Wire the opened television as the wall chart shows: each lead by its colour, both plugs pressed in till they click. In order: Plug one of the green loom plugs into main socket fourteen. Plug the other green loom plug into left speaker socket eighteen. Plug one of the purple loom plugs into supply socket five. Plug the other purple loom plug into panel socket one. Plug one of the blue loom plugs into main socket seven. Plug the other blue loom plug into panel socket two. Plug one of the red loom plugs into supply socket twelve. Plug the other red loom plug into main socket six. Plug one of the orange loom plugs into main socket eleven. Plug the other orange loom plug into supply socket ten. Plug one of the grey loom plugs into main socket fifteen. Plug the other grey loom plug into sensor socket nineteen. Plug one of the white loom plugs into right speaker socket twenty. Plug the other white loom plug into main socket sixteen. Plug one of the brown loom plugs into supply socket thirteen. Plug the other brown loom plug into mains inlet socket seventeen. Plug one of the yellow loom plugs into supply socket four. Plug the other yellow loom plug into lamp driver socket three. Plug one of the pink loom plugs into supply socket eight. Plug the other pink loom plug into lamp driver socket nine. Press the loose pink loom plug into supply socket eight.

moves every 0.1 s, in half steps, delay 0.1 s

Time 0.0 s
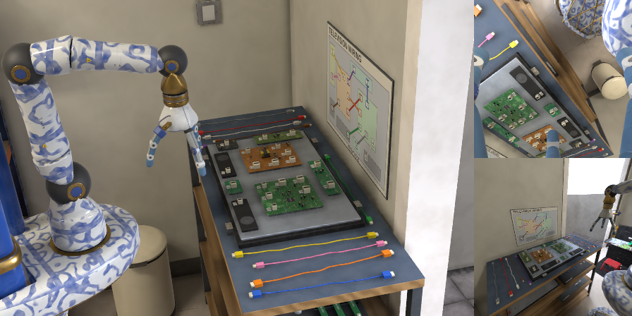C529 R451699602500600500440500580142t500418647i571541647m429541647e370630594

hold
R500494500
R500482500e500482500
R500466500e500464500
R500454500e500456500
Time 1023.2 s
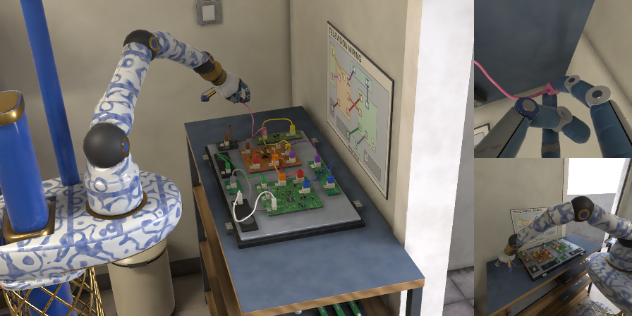C529 R487738774548576544510445583017t500528602i511503648m490501647e421652683

R518468462460458469500
R520480461459460471500
R520486461459460473500e500482489
R518488462459460473500e500482489
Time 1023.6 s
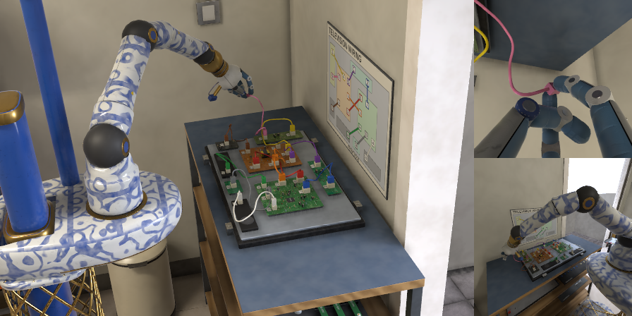C529 R491732767552576539475470592017t500528602i511503648m490501647e422647680

R515488463458460475500e505482486
R517488461459460476500
R520488461458460478500
R518488460457462476500
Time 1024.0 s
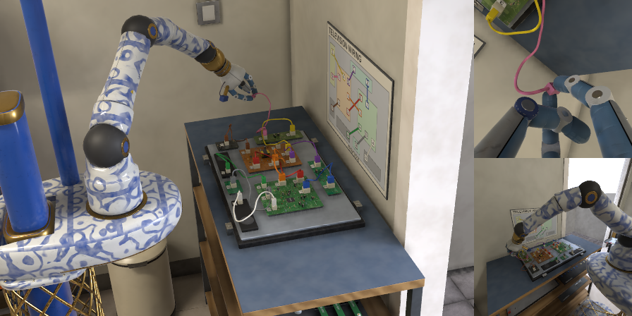C529 R495729758556576532444506583017t500528602i511503648m490501647e422642677

R517492461458462478500
R518494460457462479500
R522500455455462481500
R522506452457462482500
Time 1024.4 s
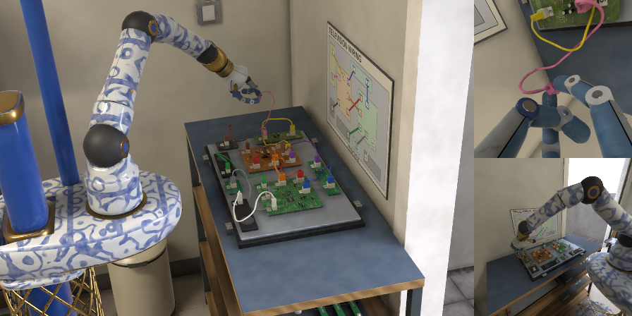C529 R499727749561575525427541554017t500528602i511503648m490501647e424639673

R521512451457462485500
R522514452457464485500
R522516452458466486500
R521522454463470487500
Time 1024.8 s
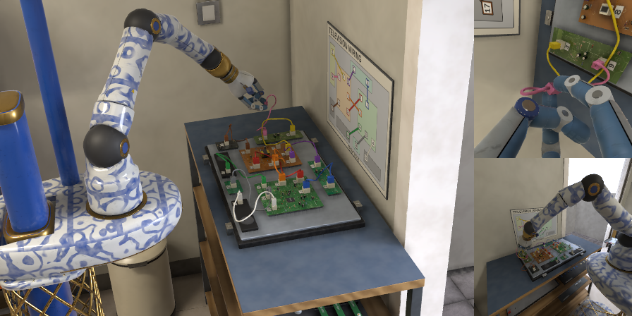C529 R504730738564575519423562514017t500528602i511503648m490501647e426637671

R517532461470476489500
R514540470477482493500
R510544477484488496500
R506544484491492498500
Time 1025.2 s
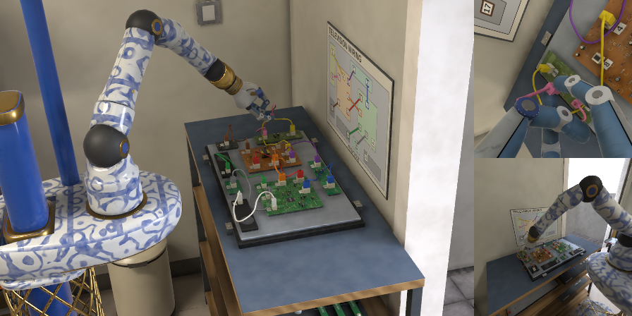C529 R508737730567573514429568484017t500528602i511503648m490501647e427638672

R504532490496496499500
R503520494
R501508496499500499500
hold
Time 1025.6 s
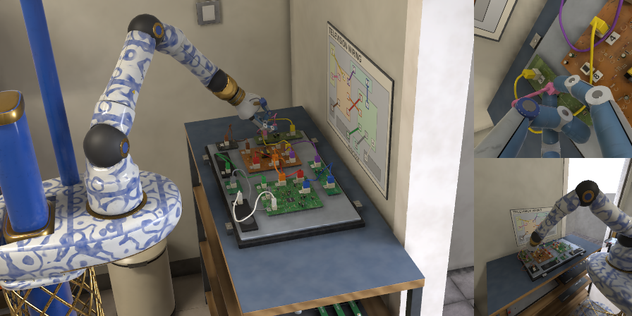C529 R509744727567573514430568478017t500528602i511503648m490501647e427642675

hold
hold
R501502493
R501504482499498499500
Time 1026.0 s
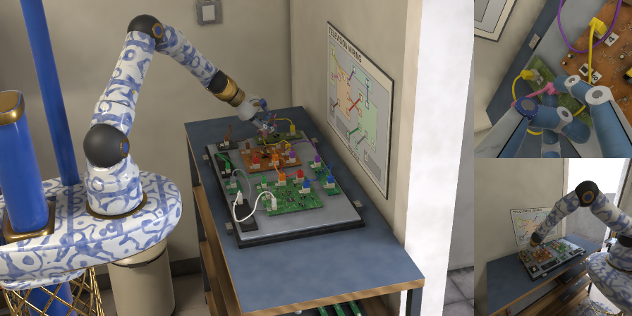C529 R509744727567573513430568477017t500528602i511503648m490501647e427642675

R501506469497498497500
R502508459494498497500
R504512466494498497500
R505514480e481514515
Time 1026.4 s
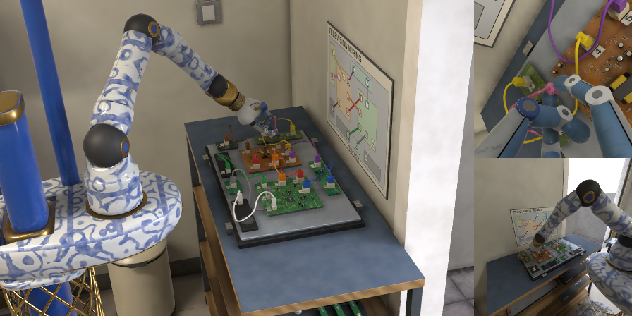C529 R510746720568572513432569475017t500528602i511503648m490501647e424642676

R502512491499500499500e488514513
R501508499
R501504501
hold
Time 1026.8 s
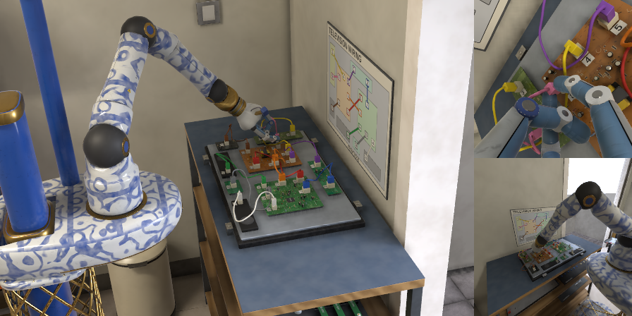C529 R510749718569572512433569473017t500528602i511503648m490501647e422644678

hold
R500500500
hold
R500504500
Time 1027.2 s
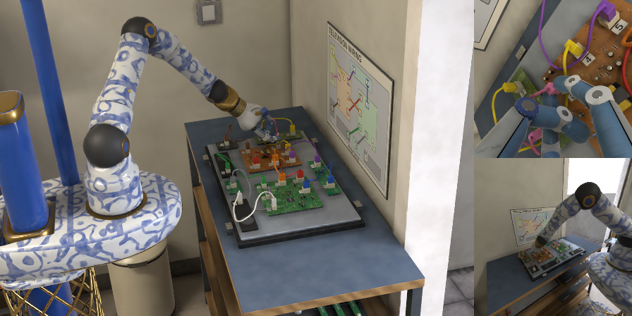C529 R510749718569572512433569473017t500528602i511503648m490501647e422645678

R501508501
R500508503
R500504503
R501504501
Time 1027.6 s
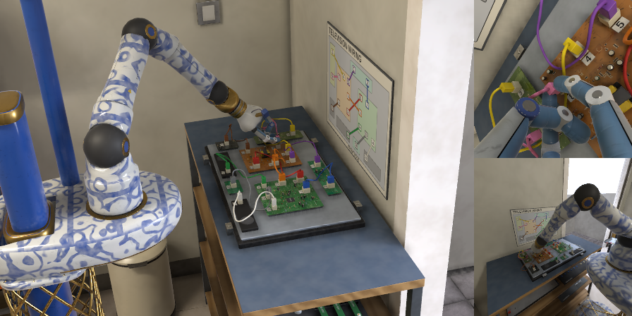C529 R511750718569572512432569473017t500528602i511503648m490501647e422646679

R503506503
R501506501
R500506500
R500506500
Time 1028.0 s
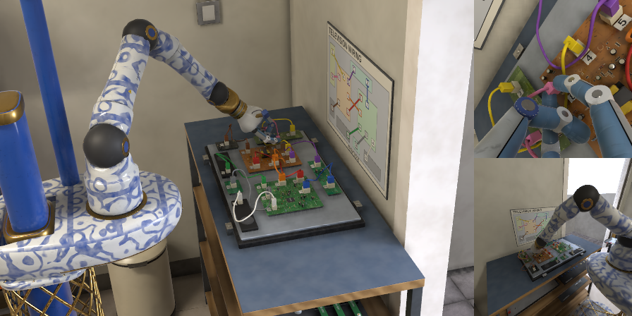C529 R511751719569572512433569473017t500528602i512502648m491500647e422647680

R501506501
hold
hold
R503504500499500507500
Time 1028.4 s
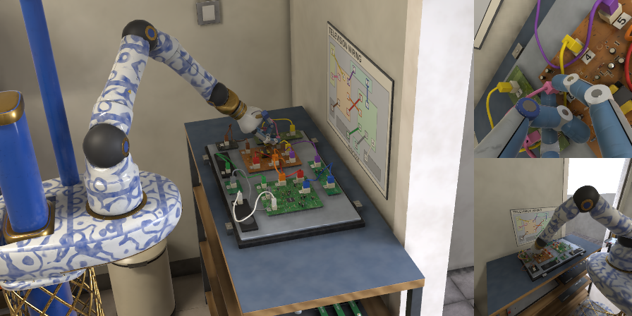C529 R511752719569572512433569474017t500528602i512500647m491499646e422647680

R503504500499502516500
R504502498498502526500
R506500500497502533500
R508500500497502538500
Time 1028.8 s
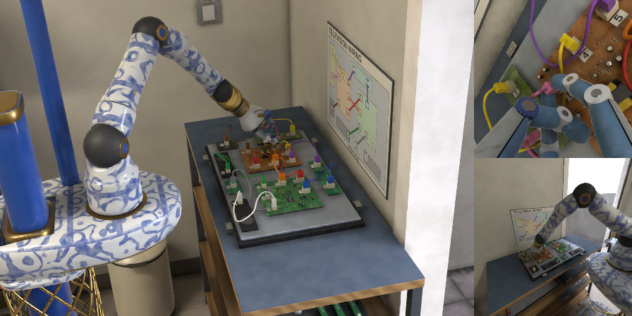C529 R511751719559580510424559474017t500528602i512499647m491498646e438642669

R506500500499502543500
R506502500500502544500
R506502500499502545500
R506500500499502543500
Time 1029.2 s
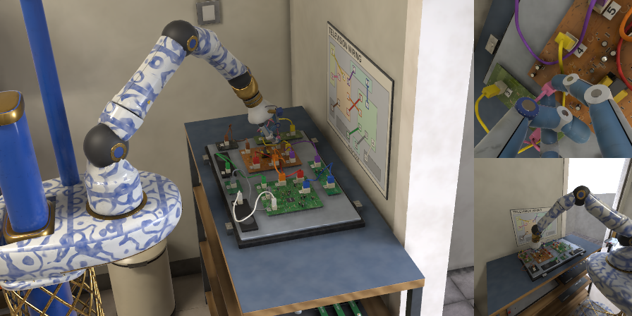C529 R511751719537593508411538475017t500528602i512500647m491498646e453644659

R506502500499502543500
R506504500499502540500
R504504501500502535500
R503504500500502527500
